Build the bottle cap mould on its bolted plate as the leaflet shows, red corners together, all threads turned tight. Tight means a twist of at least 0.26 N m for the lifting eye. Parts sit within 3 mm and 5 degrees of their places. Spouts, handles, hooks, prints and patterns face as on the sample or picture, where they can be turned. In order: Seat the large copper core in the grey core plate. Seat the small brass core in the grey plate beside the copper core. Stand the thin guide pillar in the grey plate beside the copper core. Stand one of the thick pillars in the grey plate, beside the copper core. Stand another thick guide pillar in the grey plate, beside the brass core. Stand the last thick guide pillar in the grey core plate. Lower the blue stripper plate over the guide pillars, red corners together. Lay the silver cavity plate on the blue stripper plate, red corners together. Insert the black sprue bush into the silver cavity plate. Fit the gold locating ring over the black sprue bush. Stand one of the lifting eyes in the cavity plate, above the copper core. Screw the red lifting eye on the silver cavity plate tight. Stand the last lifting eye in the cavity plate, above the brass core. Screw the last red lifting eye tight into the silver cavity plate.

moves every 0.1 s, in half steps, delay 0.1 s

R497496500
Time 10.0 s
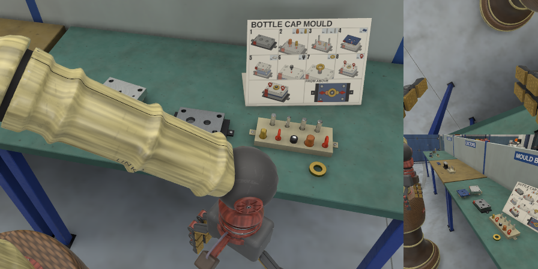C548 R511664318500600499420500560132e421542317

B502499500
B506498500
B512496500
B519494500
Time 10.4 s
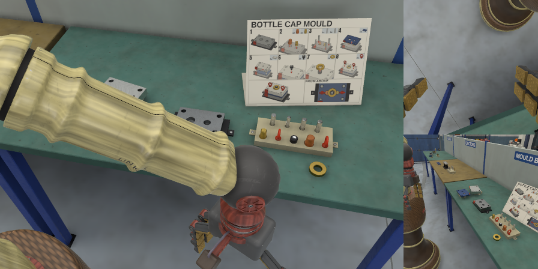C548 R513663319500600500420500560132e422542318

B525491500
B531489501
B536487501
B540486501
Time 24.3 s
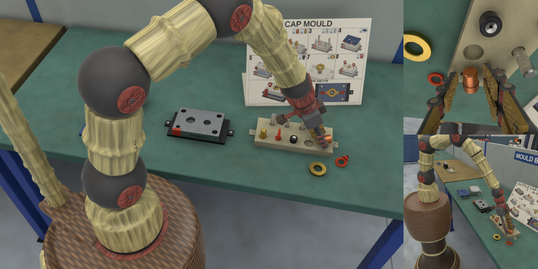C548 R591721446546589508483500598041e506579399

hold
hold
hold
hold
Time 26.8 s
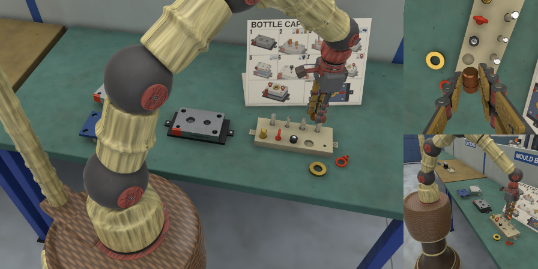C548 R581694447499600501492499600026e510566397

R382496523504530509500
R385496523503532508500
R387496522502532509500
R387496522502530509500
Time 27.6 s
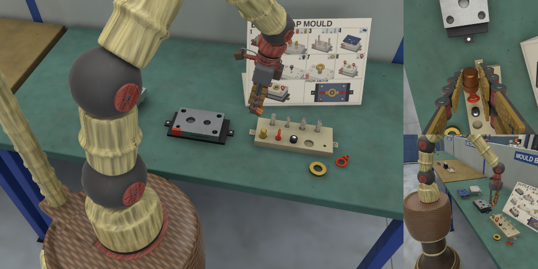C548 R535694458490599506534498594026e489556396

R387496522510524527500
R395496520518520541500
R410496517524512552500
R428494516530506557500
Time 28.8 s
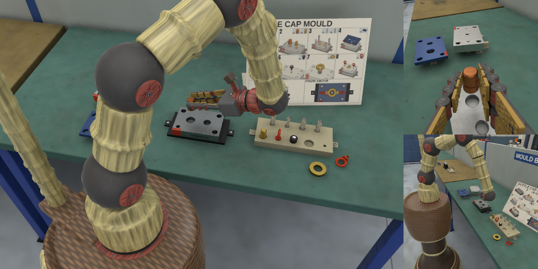C548 R491703468420541545549501587026e509579406

R498550497501502502500
R496534495
hold
R502500499
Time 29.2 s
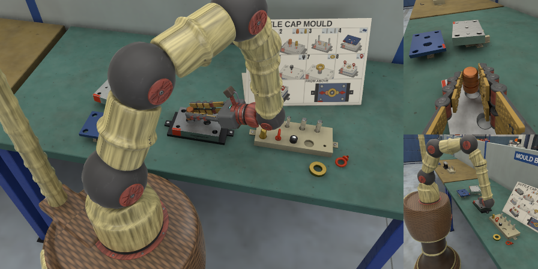C548 R490713468420539546550501587026e515589410

hold
hold
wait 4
R499504498502502499500
R497512500503502498500
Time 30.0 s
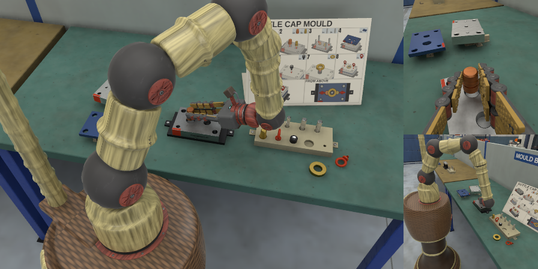C548 R491713468420539546550501587026e515589410

R497514500
R497512500
R499510498
R499508498
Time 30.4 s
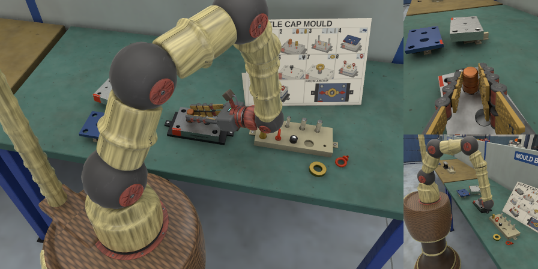C548 R490716468421539547551499586026e515591411

R500504497
hold
R499502498
hold
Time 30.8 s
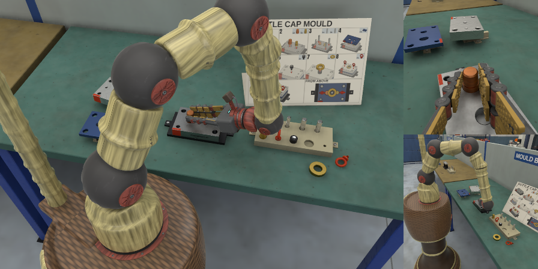C548 R490717468421539547551499586026e516592411

R499502498499500498513
hold
hold
hold
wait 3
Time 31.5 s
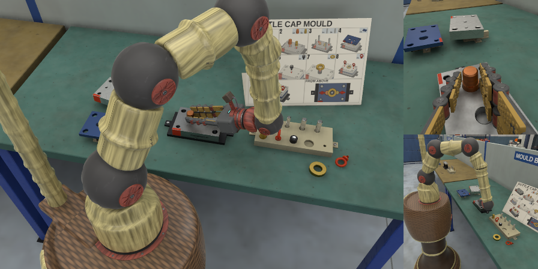C548 R490717468421539547551499586033e516593412

hold
R500498497
R508492491
R519488486
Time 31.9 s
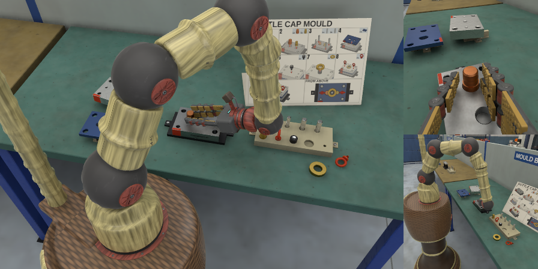C548 R490717468421539547551499586038e516593412

R527482483
R527476483498500494500
R518460487491500482500
R508446491482500469500
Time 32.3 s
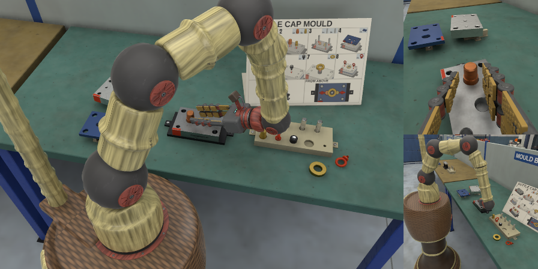C548 R496714465422542547551499586039e517590408

R496444498475500459500
R488452501471500451500
R485466506470498450500
R482478509469498448500
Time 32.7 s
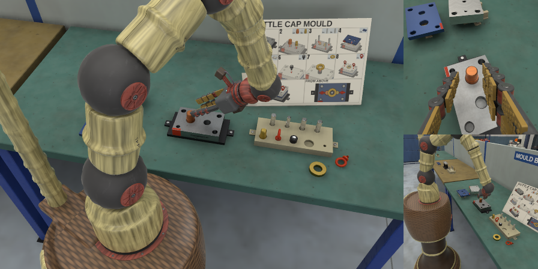C548 R495704465440571537551499586039e500569401

R479490508467500449500
R479492508469500448500
R478496507470500450500
R479496508471500451500
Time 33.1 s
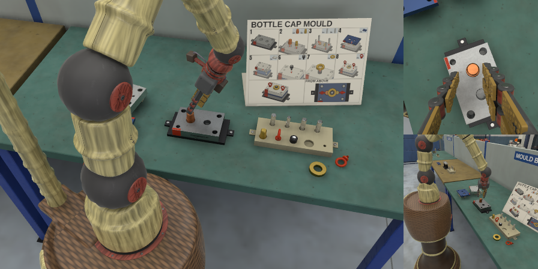C548 R491702467470594518551500586039e480556399

R479498505475500456500
R484496505477500462500
R493498500485500476500
hold
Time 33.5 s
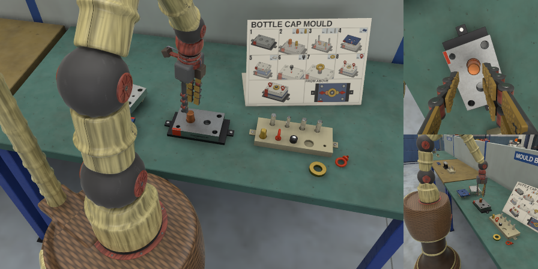C548 R487702469496600503550500586039e468553403

hold
hold
hold
hold
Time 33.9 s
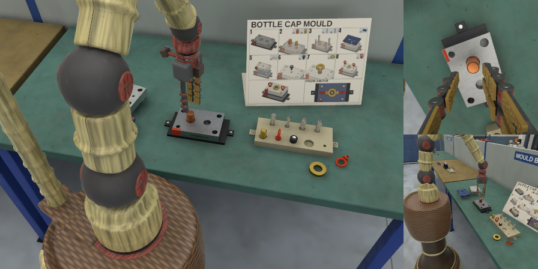C548 R488702469500600500550500586039e467553404

hold
R498498497
hold
hold
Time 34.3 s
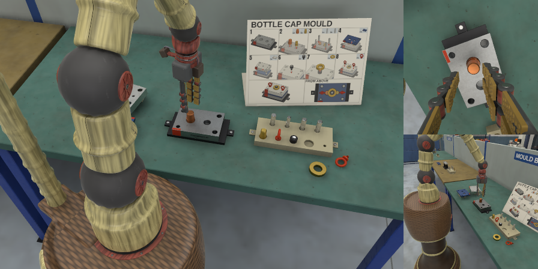C548 R487702469500600500550500586039e467553404

hold
R500496497502480499500
R502498499502460499500
R502498499500442500500
R502498499500434500500
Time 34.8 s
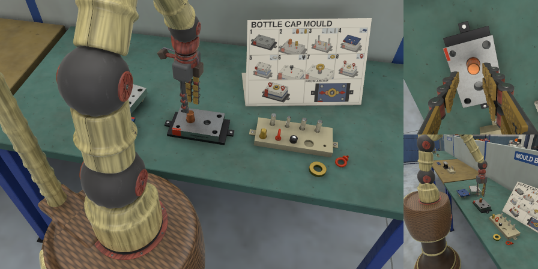C548 R487702469501600501538499592039e467553404

R502500499500430500500
R502500499500428500500
R500500500500428500500
R500498500501428502500
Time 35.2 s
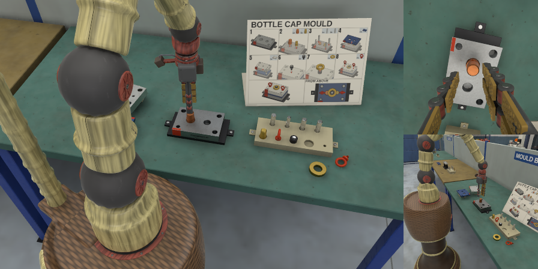C548 R487703470500600500490500600039e467553405

R500498500500428500500
R502498499500428500500
R502500499502428499500
R502500499502430499500
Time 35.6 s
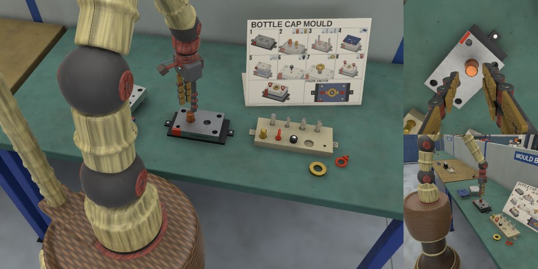C548 R487703470500600500443500582039e467554405

R502502499500430500500
R500510500500430500500
R500526500500438500500
R500538500500452500500
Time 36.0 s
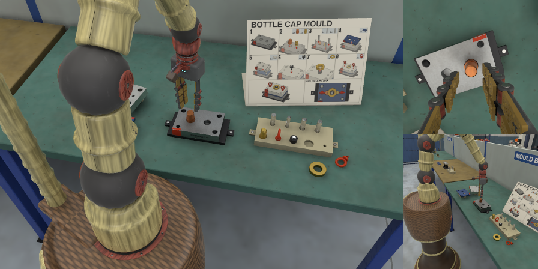C548 R488705471500600500410500544039e468555407

R502542499500472500500
R502538496
R500520497
R499504496
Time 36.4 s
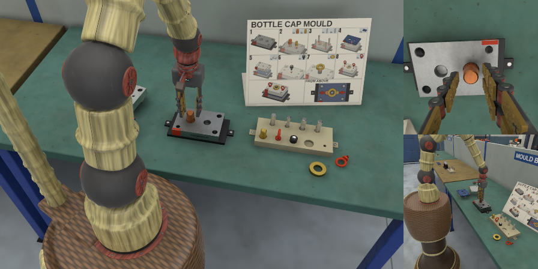C548 R488713471500600500402500522039e469559412

hold
hold
hold
hold
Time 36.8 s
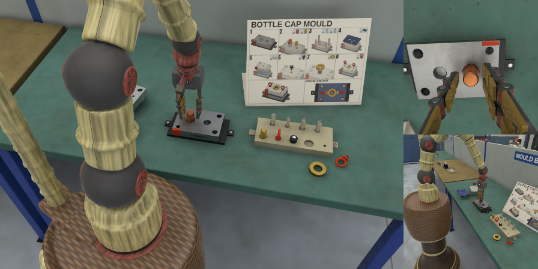C548 R487714471500600500403500522039e469559413

hold
R503496498
hold
hold
hold
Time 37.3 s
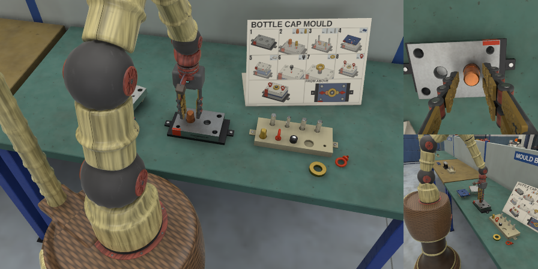C548 R488714471500600500403500522039e470559413

R500498497501500502461
hold
hold
R500496497
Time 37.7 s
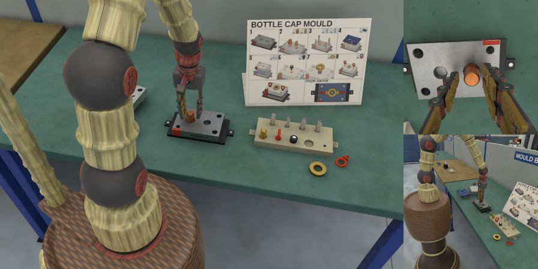C548 R488714471500600500403500522039e470559413

hold
hold
hold
hold
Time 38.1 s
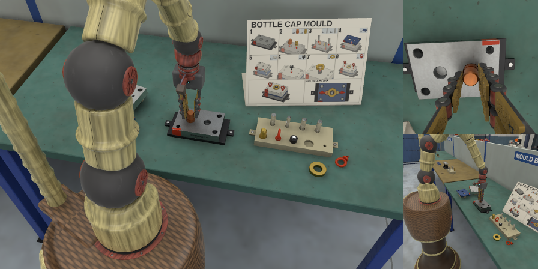C548 R488714471500600500403499522025e470559413

hold
hold
hold
hold
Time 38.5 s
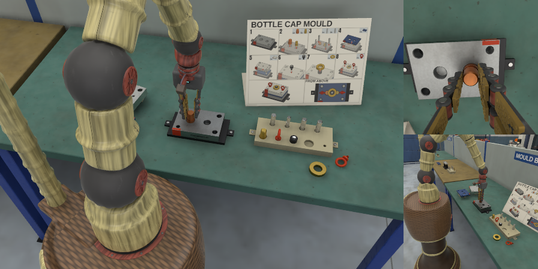C548 R488714471499600500403499523024e470559413

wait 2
R499508496500498497500
R498518497501498494500
R498528497
R499532496499500498500
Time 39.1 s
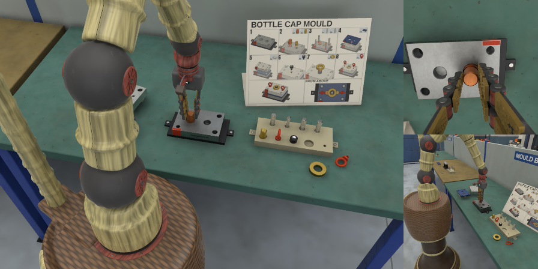C548 R488715471501600501402500522024e470560413

R499536496
R500538493
R500540493
R501538494
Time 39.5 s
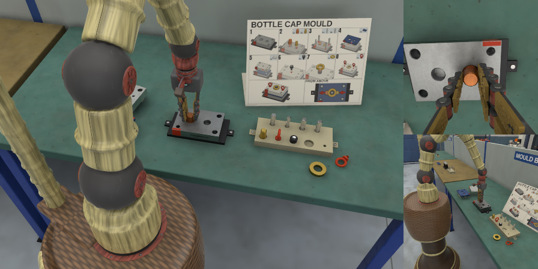C548 R487717471502600501402502522024e470561416

R499524496
R500512497
R502508496
R502508496500500500500
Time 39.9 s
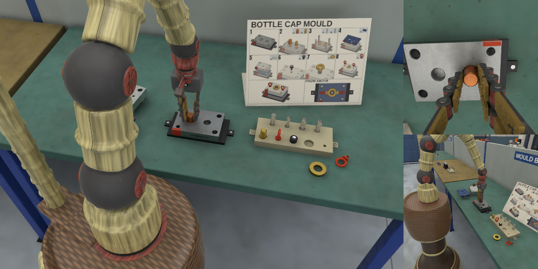C548 R487717471502600500402502522024e470561415

hold
hold
R500508497500500500510
hold
hold
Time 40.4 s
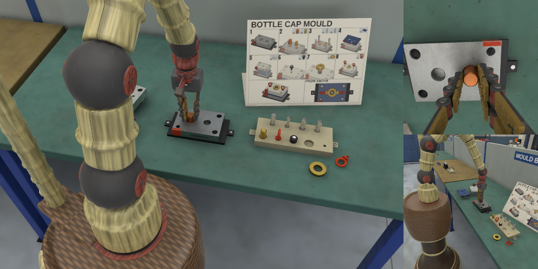C548 R487717471502600500402502522024e470561415

hold
R500496497502500499500
hold
R499492496
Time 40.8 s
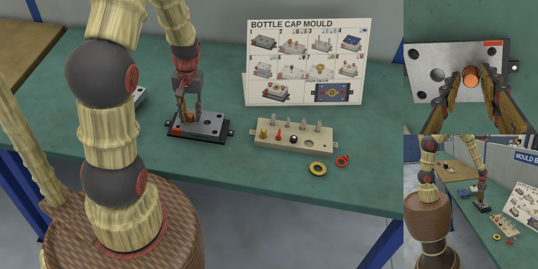C548 R488719471502600500402502522034e470562416

R500474497
R503454498
R512432496
R526426488
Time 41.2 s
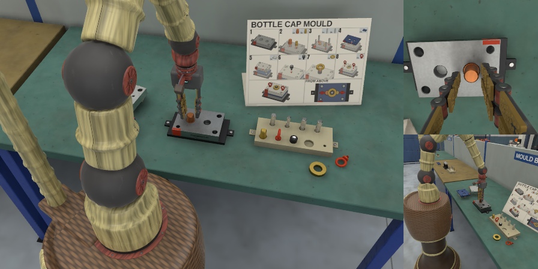C548 R488713471503600500402503522034e469559413

R554440482
R581464475500500503500
R599484472
R606492471
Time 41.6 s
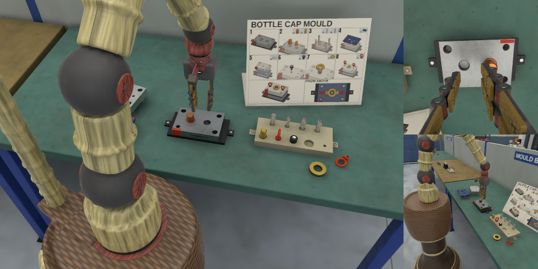C548 R500702467501600501402501522034e471554404

R606496469
R605496467
R605496467
R603498468500500500500
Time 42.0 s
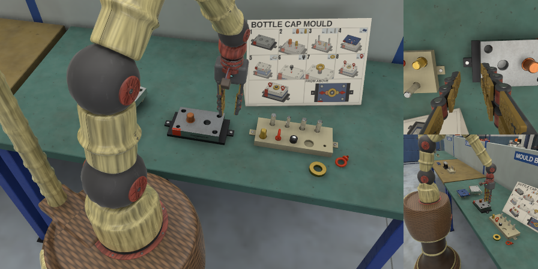C548 R519702462501600500402501522034e481555402

R602506469
R594514472
R575532477
R554546482
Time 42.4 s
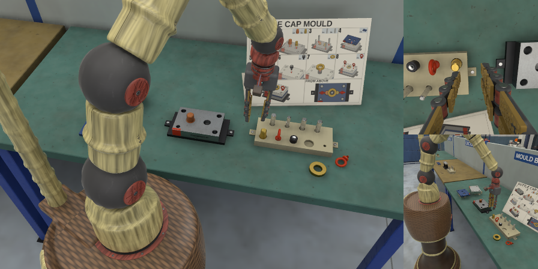C548 R540703456500600500402499522034e491558401

R529556489
R514556495
R503550498
R500538500
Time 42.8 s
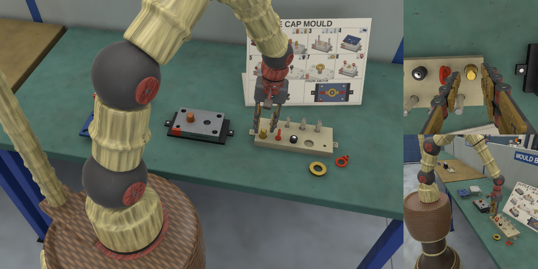C548 R548716454500600500402500522034e500565405

R498520497
R498506497
hold
hold
